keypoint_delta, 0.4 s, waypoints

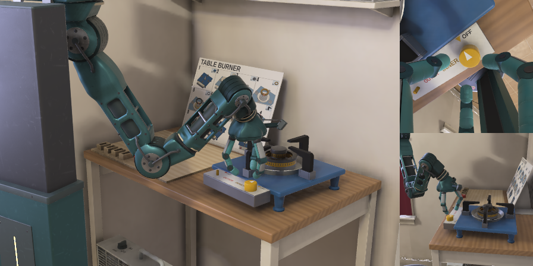R 129 532 1396, 5 100 4, -46 5 -89, 49, tips 0 -33 152, 28 16 152, -28 16 152. Base. Camera 646, 0 29 96, 100 0 0

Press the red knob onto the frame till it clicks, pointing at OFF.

R380502600505496515515503501t500500500i500500500m500500500 B500500500
